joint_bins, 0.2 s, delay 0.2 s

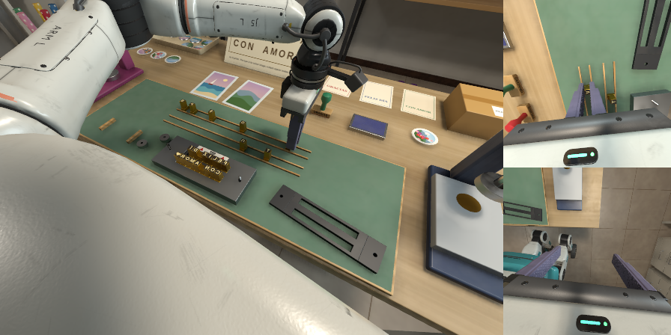R joints 169 70 -124 117 -49 115 -131, 270 -336 1039, 0 0 -100, 0 -100 0, 128. L joints 99 36 -100 93 -83 85 154, 492 168 799, 0 0 -100, -99 -12 0, 14. Torso joints 216. Base. Head 35 53. Camera 131 43 1177, 49 35 -80, 58 -82 0

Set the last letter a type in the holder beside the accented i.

128 129 128 129 127 128 128 255 131 128 129 127 131 130 128 16 129 128 128 128 128 128
